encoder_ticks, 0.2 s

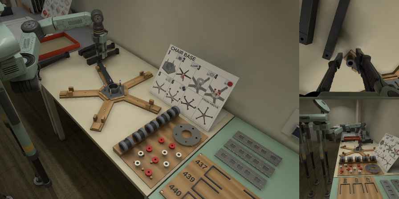R joints -65 102 82 93 77 97 -52, 733 154 89, 0 -1 -100, 39 -92 1, 37. Torso joints 531. Base. Camera 40 -957 828, 55 51 -66, 72 -70 6
1311,3208,2976,3102,2924,3157,1452,37,531,0,0,2048

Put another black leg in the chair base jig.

1325,3191,2989,2997,2962,3167,1734,37,531,0,0,2048
